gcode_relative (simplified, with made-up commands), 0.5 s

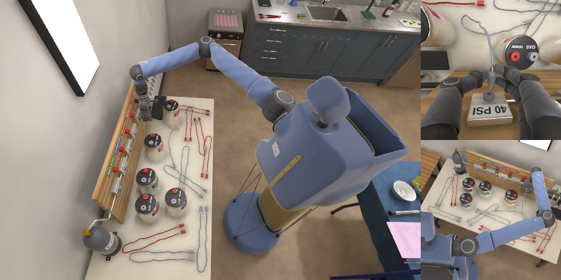R 710 -695 300, -1 10 -100, 35 93 9, 9, tips 0 -15 176, 15 13 178, -15 20 177. Base. Camera 657 349 1460, -21 -53 -82, -95 29 6

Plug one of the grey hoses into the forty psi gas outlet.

G91 G1 X12.9 Y-10.5 Z-4.0 A0.0 B0.0 C0.0 S0.0
